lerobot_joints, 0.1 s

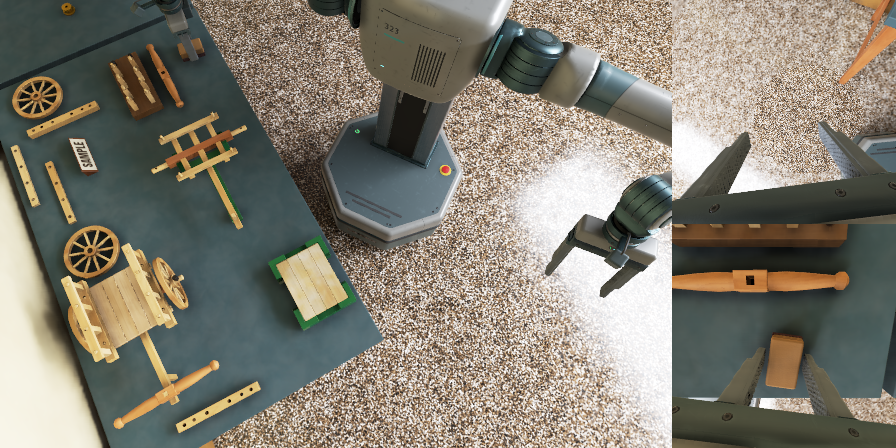R joints 88 124 -100 121 -95 80 -140, 186 -658 23, 0 0 -100, -68 -74 0, 56. L joints 111 91 -88 128 89 -100 36, 430 519 220, 28 11 -95, 1 -99 -11, 100. Torso joints 626. Base. Camera 812 152 1136, -28 -14 -95, -45 89 0
{"right_j1.pos": 88.4, "right_j2.pos": 124.1, "right_j3.pos": -99.6, "right_j4.pos": 121.5, "right_j5.pos": -95.0, "right_j6.pos": 80.2, "right_j7.pos": -139.7, "right_grip.pos": 44, "left_j1.pos": 111.5, "left_j2.pos": 90.8, "left_j3.pos": -88.0, "left_j4.pos": 128.2, "left_j5.pos": 89.3, "left_j6.pos": -99.7, "left_j7.pos": 36.0, "left_grip.pos": 78, "t1.pos": 625.6, "forward.pos": 0.0, "left.pos": 0.0, "turn_left.pos": 0.0}

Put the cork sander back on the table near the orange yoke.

{"right_j1.pos": 88.4, "right_j2.pos": 124.2, "right_j3.pos": -99.1, "right_j4.pos": 121.5, "right_j5.pos": -94.7, "right_j6.pos": 80.5, "right_j7.pos": -139.8, "right_grip.pos": 44, "left_j1.pos": 111.5, "left_j2.pos": 90.8, "left_j3.pos": -88.0, "left_j4.pos": 128.2, "left_j5.pos": 89.3, "left_j6.pos": -99.7, "left_j7.pos": 36.0, "left_grip.pos": 78, "t1.pos": 625.6, "forward.pos": 0.0, "left.pos": 0.0, "turn_left.pos": 0.0}
